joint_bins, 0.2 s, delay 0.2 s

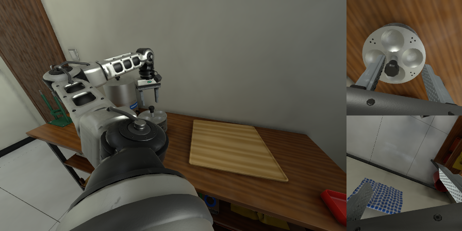R joints 3 143 23 79 -36 116 -168, 303 -353 515, 0 0 -100, 0 100 0, 110. L joints 74 126 -66 90 -81 100 -112, 126 645 240, 0 1 -100, -98 -19 0, 61. Torso joints 407. Base. Head 72 31. Camera 68 85 484, 27 82 -51, 95 -31 0

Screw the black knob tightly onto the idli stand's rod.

128 128 128 128 128 128 128 255 129 132 130 137 131 129 133 143 128 128 128 128 128 128
